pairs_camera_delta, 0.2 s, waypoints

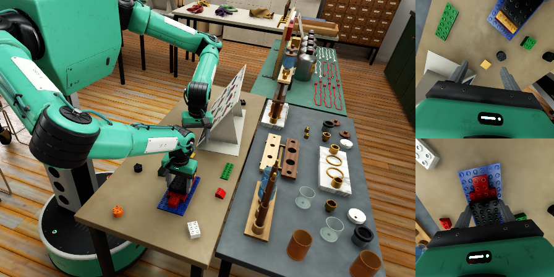R -102 169 953, -8 81 58, -95 -23 19, 62. L -48 7 1069, -8 81 58, -98 3 -17, 77. Base. Camera 1475, 8 -80 -59

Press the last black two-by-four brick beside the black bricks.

R: position x=-1 y=+3 z=+3 rotation rx=+0.1 ry=-0.1 rz=+0.1 grip=-10 | L: position x=+0 y=+0 z=+0 | base forward=+0 left=+0 turn_left=+0.0
